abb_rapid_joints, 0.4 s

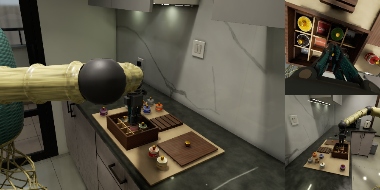R joints 103 35 69 109 95 74 -125, 693 -69 106, 1 -1 -100, 28 -96 1, 8. Torso joints 717. Base. Camera 458 -1013 656, 26 88 -39, 96 -27 3
MoveAbsJ [102.7,35.0,68.7,108.8,95.2,73.8,-124.9], vmax, fine, tool0;
g_MoveTo 7.8;
Set_torso [716.5];
Set_base [0.0,0.0,0.0];

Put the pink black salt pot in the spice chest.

MoveAbsJ [101.3,34.7,67.7,108.5,93.7,72.3,-124.6], vmax, fine, tool0;
g_MoveTo 0.0;
